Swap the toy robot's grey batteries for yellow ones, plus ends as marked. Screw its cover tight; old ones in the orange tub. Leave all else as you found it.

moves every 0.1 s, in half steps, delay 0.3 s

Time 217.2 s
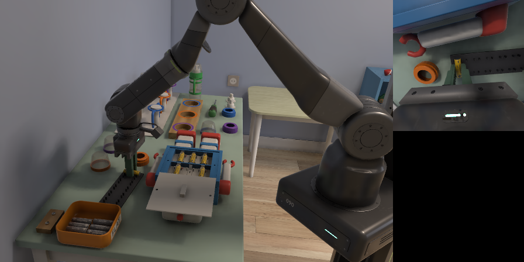C527 R457642463500600500476500403013e517514438

R567448472500426500500
R574474471500418500500
R576486472500418500500
R574492471500418500500
R574494471500418500500
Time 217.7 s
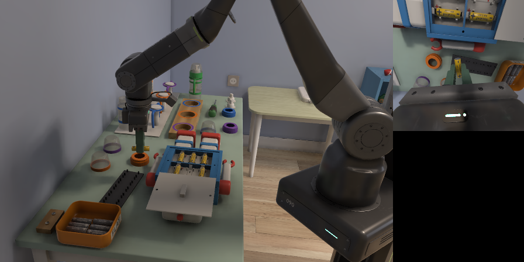C527 R469622458500600500522500402013e533498434

R575494469500418500500
R574496471500418500500
R570500473501422498500
R562508476500430500500
R544526480500450500500
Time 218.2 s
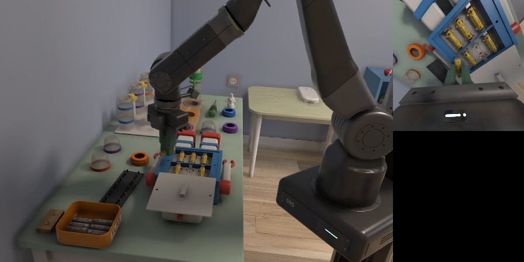C527 R488621451499600500583500444013e545490430

R526540489500472500500
R512530495500488500500
R505510498
hold
hold
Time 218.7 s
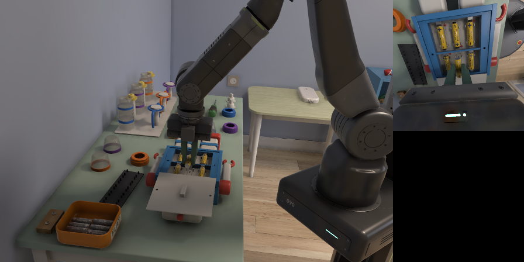C527 R500627446500600500599500487013e545489428

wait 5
R501500498
hold
hold
hold
R502512501
R502526501503498499500
R500532500
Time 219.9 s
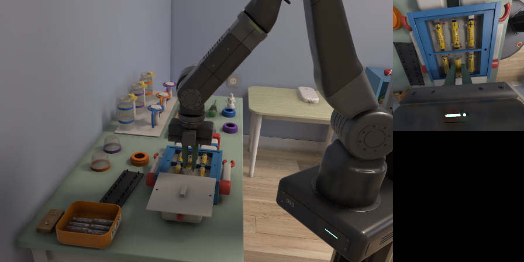C527 R500627446500600500599500488013e545490428

R501526498
R502516501
R503510499
hold
hold
